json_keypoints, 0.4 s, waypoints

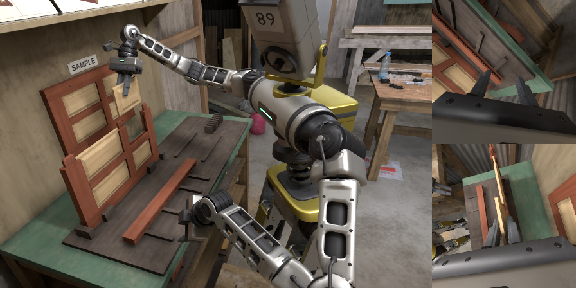R 507 -369 1214, 31 43 -85, 81 -58 0, 16. L 393 77 941, 38 -51 -77, 24 86 -45, 54. Base. Camera 423 644 1548, -21 -83 -51, -96 27 -5
{"right": {"points": [470.1, -420.0, 1316.2, 492.8, -358.2, 1214.3, 521.7, -379.0, 1214.4]}, "left": {"points": [347.1, 137.9, 1033.7, 401.8, 108.5, 924.5, 383.9, 44.6, 958.1]}, "base": [0.0, 0.0, 0.000]}

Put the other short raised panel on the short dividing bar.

{"right": {"points": [470.5, -419.1, 1237.8, 497.8, -361.7, 1135.5, 514.2, -373.3, 1135.3]}, "left": {"points": [347.1, 138.0, 1033.8, 401.8, 108.6, 924.6, 383.9, 44.6, 958.2]}, "base": [-0.2, -0.1, 0.000]}
